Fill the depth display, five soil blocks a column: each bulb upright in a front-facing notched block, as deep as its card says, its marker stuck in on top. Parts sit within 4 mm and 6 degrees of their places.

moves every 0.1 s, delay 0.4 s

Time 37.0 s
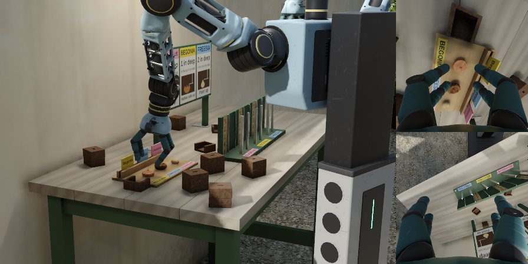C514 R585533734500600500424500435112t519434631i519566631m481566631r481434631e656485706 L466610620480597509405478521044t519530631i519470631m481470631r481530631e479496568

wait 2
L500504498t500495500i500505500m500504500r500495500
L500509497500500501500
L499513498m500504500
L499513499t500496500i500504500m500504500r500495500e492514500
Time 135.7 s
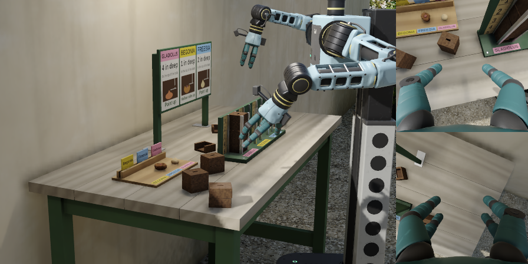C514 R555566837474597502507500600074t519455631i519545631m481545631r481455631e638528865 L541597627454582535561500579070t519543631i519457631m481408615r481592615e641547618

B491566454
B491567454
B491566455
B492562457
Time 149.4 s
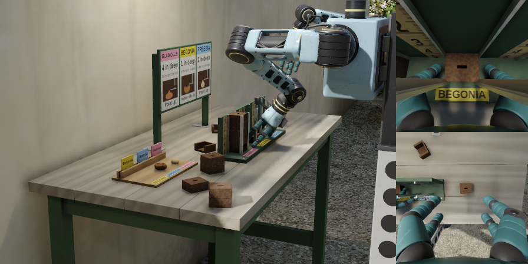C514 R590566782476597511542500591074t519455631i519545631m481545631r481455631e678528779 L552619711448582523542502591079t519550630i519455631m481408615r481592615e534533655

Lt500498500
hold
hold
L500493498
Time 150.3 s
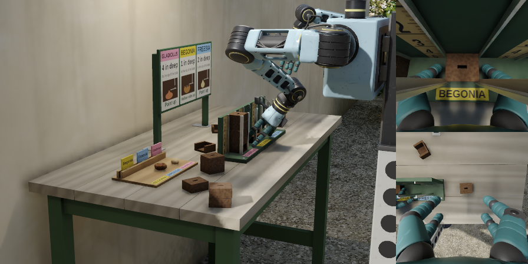C514 R590566782476597511542500591074t519455631i519545631m481545631r481455631e678528779 L552617711448582523542502591068t519541631i519458631m481408615r481592615e534531654

L500444499
L499442498499499500500
L495436492500495499500t499501500
L490435485500490497500
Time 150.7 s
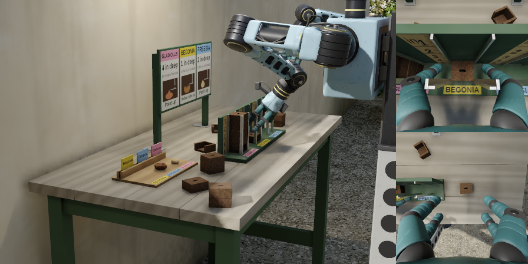C514 R590566781476597511542500591074t519455631i519545631m481545631r481455631e678528779 L552604711448582523542501591069t519542631i519458631m481408615r481592615e533524652

L483449474501479492500
L478470466502469488500i500499500
L474488461502461486500
L473496458501457487500
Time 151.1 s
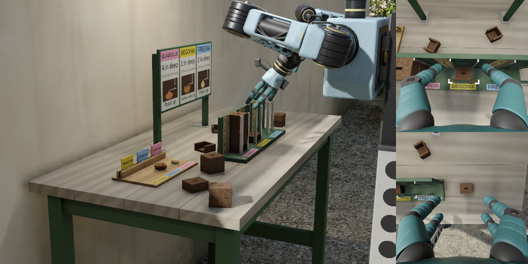C514 R590566782476597511542500591074t519455631i519545631m481545631r481455631e678528779 L551580709448583521538501592069t519543631i519458631m481408615r481592615e531511643

L474501453499455489500
L475504447498455491500e492505463
L476509437497457493500
L477513428496460495500
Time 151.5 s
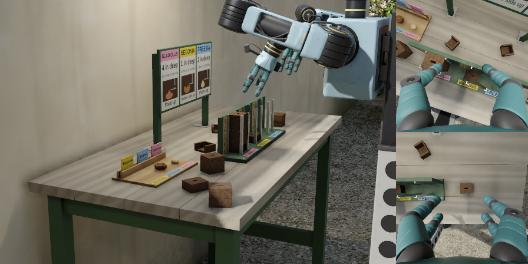C514 R590566781476596511542500591074t519455631i519545631m481545631r481455631e678528779 L544573699455589506505495600070t518543631i519457632m481408615r481592615e527510634

L480518422496466497500
L483522419495471499500
L485523419495475500500
L486524419495476500500
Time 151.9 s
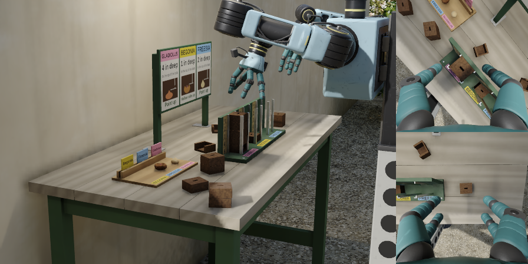C514 R590566782476596511542500591074t519455631i519545631m481545631r481455631e678528779 L535575680468593485454499589070t518543631i519457631m481408615r481592615e524512620

L487524419494476500500e525517432
L487524419494476501500
L487524419493477502500
L487524419493477503500
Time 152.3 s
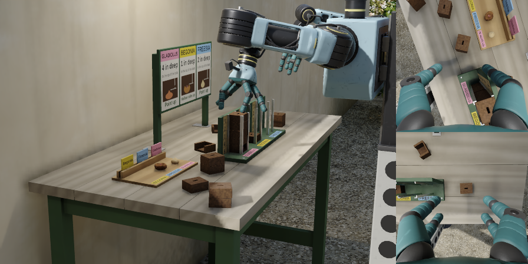C514 R590566781476596511542500591074t519455631i519545631m481545631r481455631e678528778 L528583649478593470425503565070t518543631i519457631m481408615r481592615e526520591

L487525419492477503500
L487525419492478503500
L487524419491478504500
L487523420491479505500
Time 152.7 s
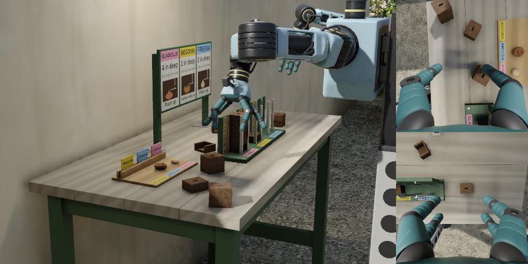C514 R590566781476596511542500591074t519455631i519545631m481545631r481455631e678528779 L523591621487590459409505542070t518543631i519457631m481408615r481592615e539527569

L489522427492481505500
L491519437492484504500
L494514454494488504500
L496509469495492503500
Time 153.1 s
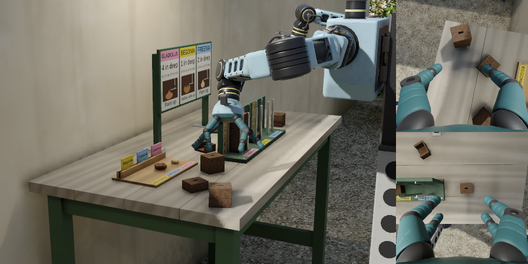C514 R590566781476596511542500591074t519455631i519545631m481545631r481455631e678528779 L518598597495587451402505519070t518543631i519457631m481408615r481592615e551533558

L498509483
L500511492
L501511497
L501508499
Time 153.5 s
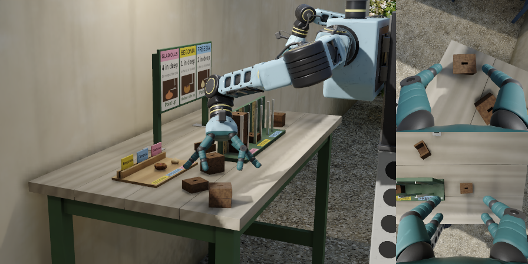C514 R590566781476596511542500591074t519455631i519545631m481545631r481455631e678528779 L515604576501583444400501501070t518543631i519457631m481408615r481592615e561535552

L501505500
L501503500
hold
hold
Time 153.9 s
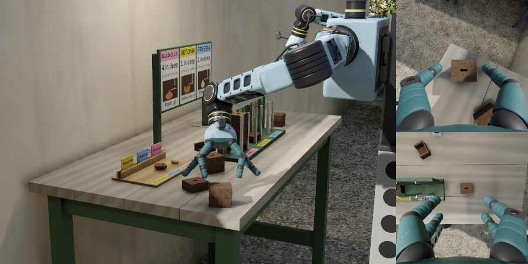C514 R590566781476597511542500591074t519455631i519545631m481545631r481455631e678528779 L515608573501582442400500498070t518543631i519457631m481408615r481592615e562536552

hold
hold
hold
L501500501
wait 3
L500504500
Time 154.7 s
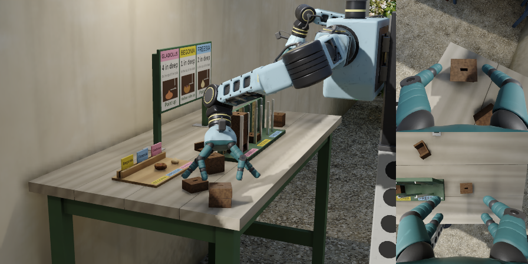C514 R590566781476597511542500591074t519455631i519545631m481545631r481455631e678528779 L515609574501582442400500499070t518543631i519457631m481408615r481592615e561536552

L499509501
L498512501
L499513501
L499511501
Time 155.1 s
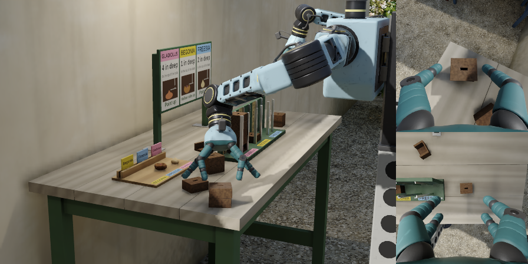C514 R590566781476597511542500591074t519455631i519545631m481545631r481455631e678528779 L515609574501582442400500499070t518543631i519457631m481408615r481592615e561536552

L501509500501499501500
L501506500
hold
L501502500
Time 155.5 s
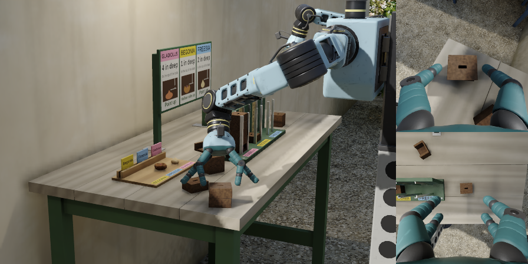C514 R590566781476597511542500591074t519455631i519545631m481545631r481455631e678528779 L514614574501582442400500498070t518543631i519457631m481408615r481592615e558535554

hold
hold
hold
Lt500492500i500507500
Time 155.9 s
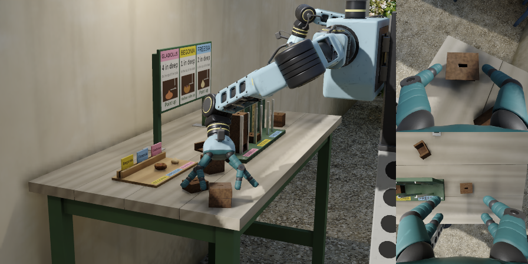C514 R590566781476596511542500591074t519455631i519545631m481545631r481455631e678528779 L514616574501582443400500498070t518543631i519457631m481408615r481592615e557536554

Lt500490500i500510500
hold
hold
Lt500497499i500504499
Lt501496499i500506499
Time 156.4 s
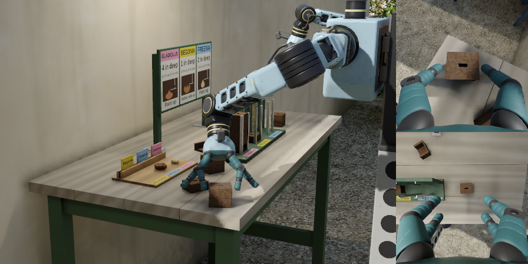C514 R590566781476597511542500591074t519455631i519545631m481545631r481455631e678528779 L514616574501582443400500498060t518537632i519462632m481408615r481592615e557536554

Lt501495499i500508498
Lt501494499i500510498
Lt500493499i500511498
Lt500492499i500512498
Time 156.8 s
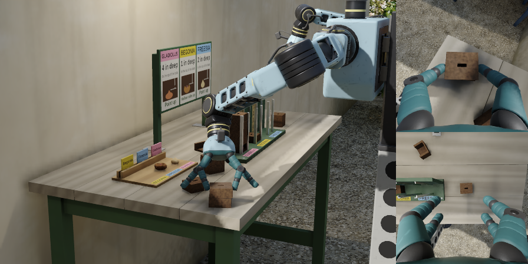C514 R590566781476597511542500591074t519455631i519545631m481545631r481455631e678528779 L514616574501582443400500498053t518534631i519465631m481408615r481592615e557536554

Lt499492499i500513498
hold
hold
L501493500
L501486502500501500500
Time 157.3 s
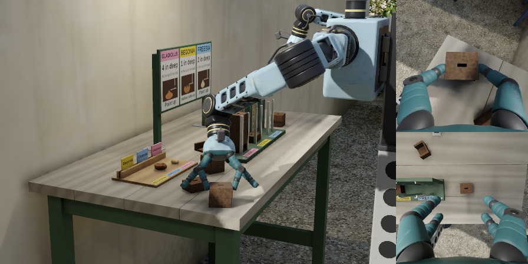C514 R590566781476597511542500591074t519455631i519545631m481545631r481455631e678528779 L514616574501582443400500498052t519533631i519466631m481408615r481592615e557536554

L501476512500505500500
L503470525500510500500
L504468546500518500500
L505469563500524500500
